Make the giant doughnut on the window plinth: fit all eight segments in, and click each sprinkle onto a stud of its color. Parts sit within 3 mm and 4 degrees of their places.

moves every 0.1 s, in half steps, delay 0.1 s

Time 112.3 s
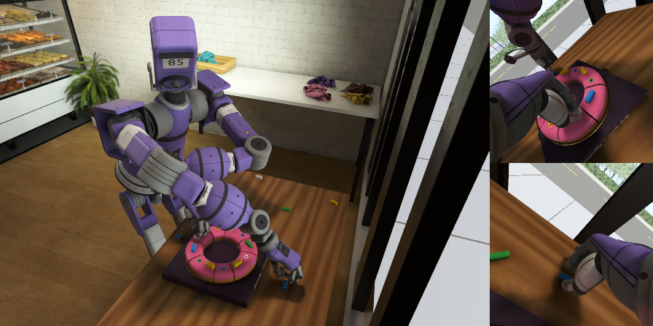C531 R538703426500600500595500469023t515527624i524566625m506566625r490540566e453611425 L468690458502600497421503561007t515464624i524442625m509442626r490456555e515643508

hold
R502504496 L500510500t504469485i497513495m496519490
R502508494498500500500e496516498 L500518502t506459477i496518492m496523486e495522508
R502510494e494522496 L500516500t506458475i497519491m496524485e493526510
R502512494e494522496 L500510498t505457474i497521490m496524485e495522508
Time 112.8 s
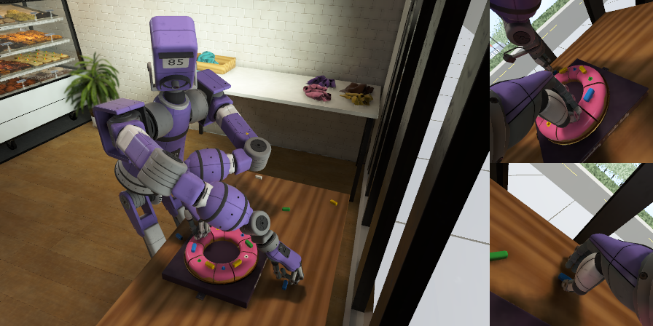C531 R538704425500600500595500469023t515527624i524566625m506566625r490540566e453613425 L468692458501600497421503561006t517464624i524442625m506444625r490456555e514646509

R502516496e496522498 Lm498523487e497520508
R500522498e496526498 L504508502i491517492
R502516498e496522498 L502510504t507455473i491513494e497520510
R500512498t500502500i500498500m500497500e494520498 L500514502i493516493e493526510
R500510498t500505500i500496500m500495500e494516496 L498520504i496520491e491530511
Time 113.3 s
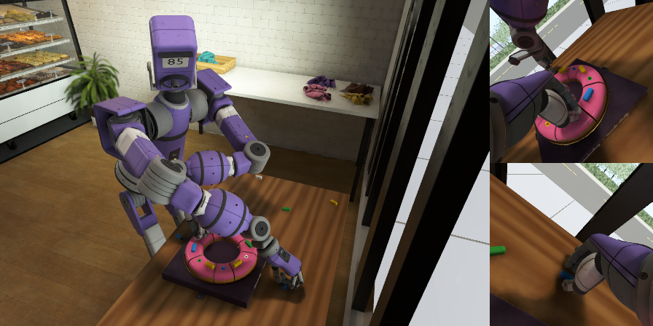C531 R538708425500600500595500469022t515528624i524566625m506565625r490540566e452619424 L468693458501600496421503561006t516463624i524442625m507443625r490456555e513650511

Ri500496500m500495500e494512498 L498528504e493528512
R500504500t500504500i500496500m500495500 L498534506i497523489m498523487e493530514
Rt500504500i500496500m500495500 L497534508t502467483i498518493m498518491e493528514
Rt500504500i500496500m500495500 L500520506t499489496i500506498m500506498e495518508
Rt499499500i500495500m500499500 L500512502t499501500i502500500m500499500e498508504
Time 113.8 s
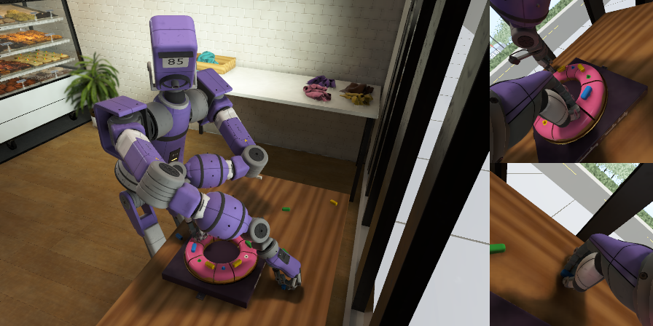C531 R538709425500600500595500469010t516533625i524560625m507558626r490540566e451621424 L468695458502600495421504561005t520462623i522440625m508443625r490456555e512655513

Rt500502499i500499500m500498499 L500504500t498502500i501499500m499498501
Rt501519493i499493497m499491495r500500499 L502500500t498502500i501498500m500498500
Rt504536483i497486493m498483491r500500497 L502500500t498502500i500498500m500497500
Rt506544474i496479490m498478487 L502500500t498506500i500495500m500493500r500501502
Rt506542475r500500497 Lt497509500i500495500m499493500r500502505
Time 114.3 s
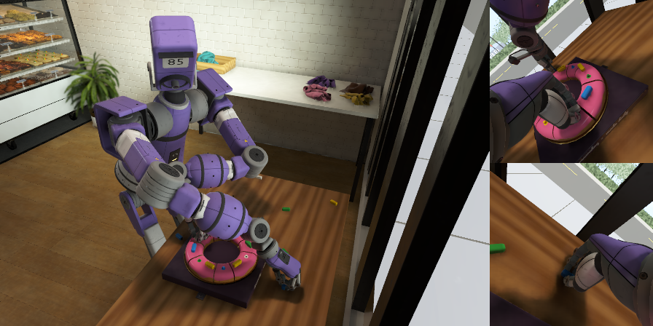C531 R538709425500600500595500469005t516536623i522559625m502555625r490540563e451621424 L468694458501600497421503561014t518467624i523436626m507438625r490457556e512655513

Rt505541476i497478489r500500497 Lt497507501i501497500r500503506
Rt503538479i499478490m500481489 Lt498503501i501500500r500502506
Rt502534482i497480491m499483490r500500497 L498498498506496496500m500500501r500501505e497472480
Rt501532484i499482492m499484491 L498496496515490493500t500499500i500501500m500501500e491442457
Rt498530486m500487493r500501497 L497492492523482490500r500500502e476414438
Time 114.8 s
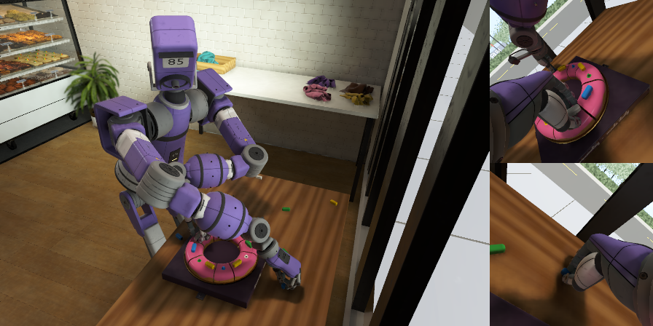C531 R538709425500600500595500469005t519536624i522559625m507555625r490540559e451621424 L468694458504600501419502558024t515473625i524434626m506434626r490460565e511649509

Rt498529486i499484493 L497492492527476488500e462412439
Rt498529487i496487495 L497490492525478490500r500500501e459428451
Rt501528488i496489496r500501499 L498492496519484493500t500497500i500503500m500502500e468454470
Ri498490496 L500498498510492497500t500495500i500506500m500504500e483478485
Rt503527488r500501499 L500502498t500495500i500506500m500504500
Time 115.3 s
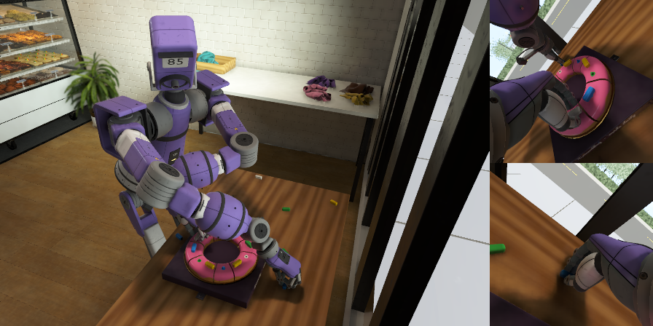C531 R538709425500600500595500469006t514535624i523556624m510558626r490542556e451620424 L468692457510597520411500545018t515470624i524437626m506436625r490460566e503634498

Rr500502499 L500504500t500495500i500506500m500505500
Ri498491496 Lt499496500i500506500m500505500
Rt504527488 Lt499496500m500505500
Lt500495498i499504498m500502499
Lt502484495i498508497m500505497r500500498
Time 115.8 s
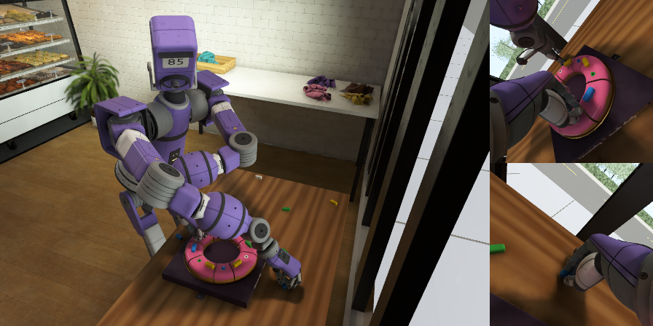C531 R538709424500600500595500469006t515535624i524557624m510558626r490544555e451621424 L468693457510597520411500545009t515467625i524442626m506442626r490460566e503634498

Lt503475489i498513494m499510494r500500497
Rm495483491 L500500502498500500500t504467484i497517492m499514492r500500497
L502500504488500501500t506459476i495522489m499519489r500500497e513512509
L502498506476500504500t506459476i495523489m499520489r500500497
L501498508470502506500t506458475i494523489r500500497e532526524
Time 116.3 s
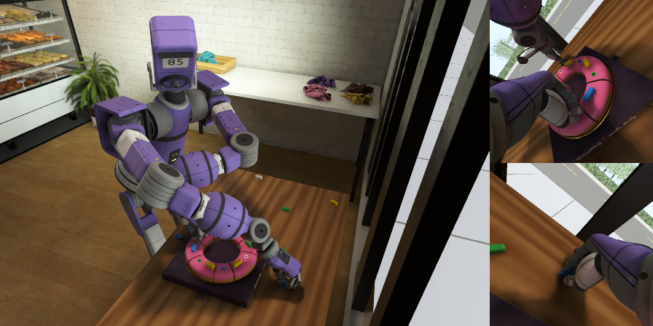C531 R538709425500600500595500469006t515535624i524557624m510557626r490544555e451621424 L468693458509599512411502545006t515464624i524443625m505442624r490460561e506636500

Rt504527489i498491497 L503498508470502506500r500500497e530528526
L502504504482500505500i496525488r500499497e517522519
L502508502
L498512500
L498516502500500500500r500499498
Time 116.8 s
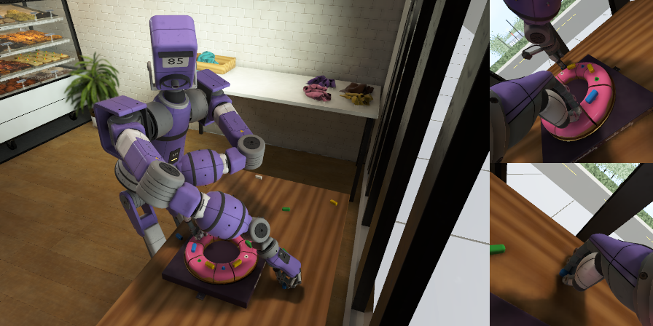C531 R538709425500600500595500469007t518535624i524558625m510557625r490544555e451621424 L468692458506600497411506545006t515463624i524443626m506442624r490459557e510640503

L498520502e496520504
L498526504e496528506
L496534504e493530508
L496536506t504467483i496518492m500515492r500499500e493526508
L498522502t501488496i499507498m500506498e498510502
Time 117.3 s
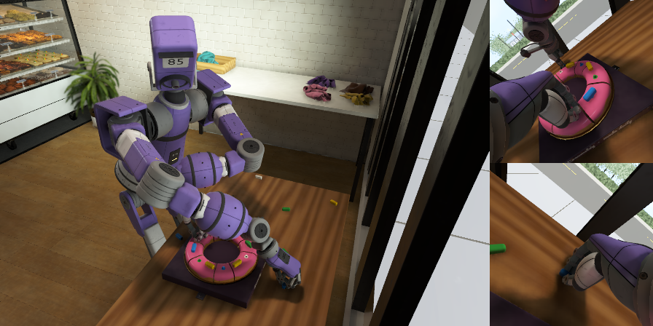C531 R538709425500600499595500469007t518535624i524558625m510557625r490544555e451620424 L467694458506600496411507544006t515463623i523442626m507442624r490458556e509644504

L500510500t500501500i501500500m499500500r500501500e502496498
L502504498t500502500i501500500m499500500r500501500e502490496
L502498498t500502500i500499500m499499500e502488498
Lt500502500i500497500m499498500
Lt500505500i500494500m499495500r500500502
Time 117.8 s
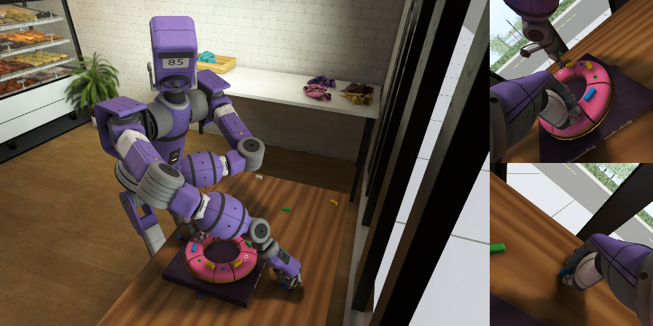C531 R538709424500600500595500469007t518535624i524558625m510556625r490544555e451620424 L468694458506600497411506545012t515467624i524440626m505439625r490458556e509642504

Lt500506500i500494499m500494500r500501505
Lm501496501r500502506
L500498500m501499501r500501506
Rt501527488m495483490 L502494500r500500505
L504486500t500500501e504484496
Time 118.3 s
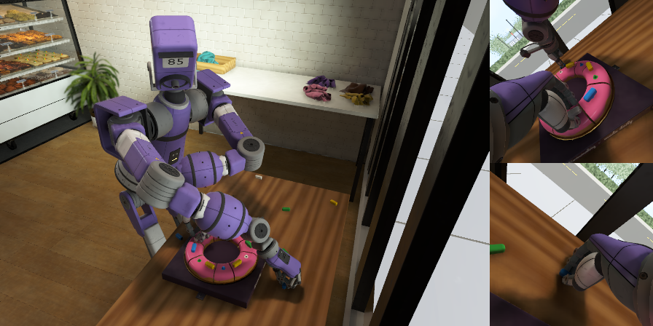C531 R538709425500600500595500469006t518535624i524558625m510556625r490544555e451621424 L468694458506600497411506545023t515472624i524434625m506434625r490460564e509641504

L510474501500498500500r500500502e510466495
L524464504500494500500e518456497
L552462508500486500500e537456513
L581468514500480500500e556464530
L605480522502474502500e567476547
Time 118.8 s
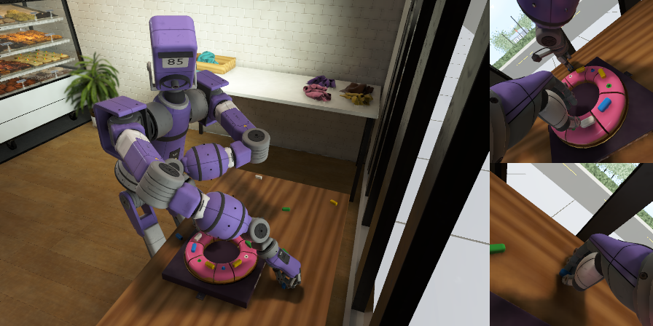C531 R538709424500600500595500469006t518535624i524558625m510556625r490544555e451620424 L478685460506600498407506537023t515472625i524434625m506434625r490460566e517632506

L612496526502472502500e568474553
L616504530500470500500e564452555
L616512532500472500500e556434552
Rt500527488i499491496 L614514536500472502500e550442556
L613516540502472502500e548472564
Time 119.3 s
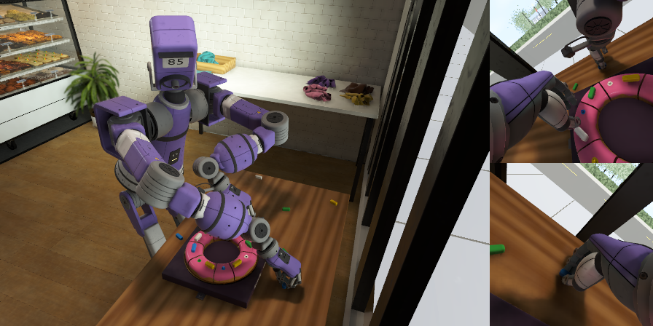C531 R538709425500600500595500469006t518535624i524558625m510556625r490544555e451621424 L507687468504600499401504513023t515472625i524434625m506434625r490460566e533620520

L613514542502472500500e545492569
L609514544500472500500e539500569
R500494500i498492497 L609516548500472500500e535500571
R498482500e488498493 L607514552500472502500e531500570
R492468501500504500500e475496486 L604514554500474502500e527502570
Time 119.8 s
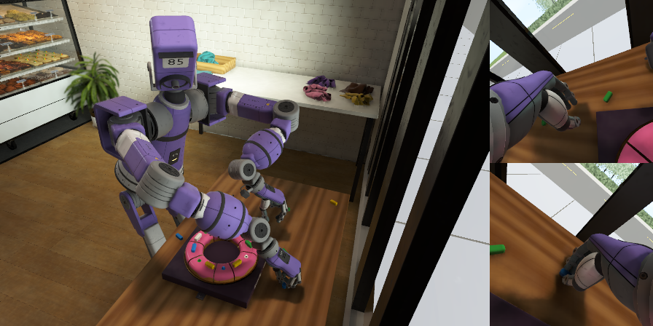C531 R538707425500600500595500469006t518535624i525558625m510556625r490544555e451620423 L536691480503600501401503487023t515472625i524434625m506434625r490460566e543619539

R480456501500508500500 L604516558500474500500e521502566
R462440501500516498500 L602514559500474500500e517502565
R438440504500524498500 L600514563500474500500e514502563
R417446504500530498500 L598514565500474500500e510504559
R405450505500536498500 L597514569498472500500
